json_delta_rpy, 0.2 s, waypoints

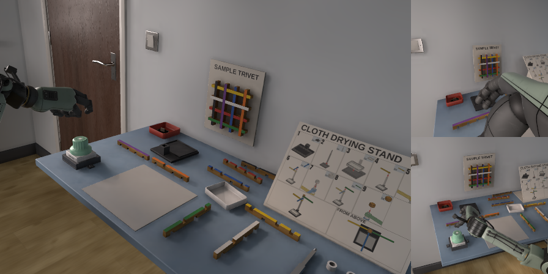R 498 258 1014, 60 37 -71, 71 -65 26, 70, tips 19 12 149, 31 100 150, 8 101 150, -13 48 80. Base. Camera -64 -728 1421, 74 54 -40, 62 -78 9

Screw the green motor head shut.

{"done": true}
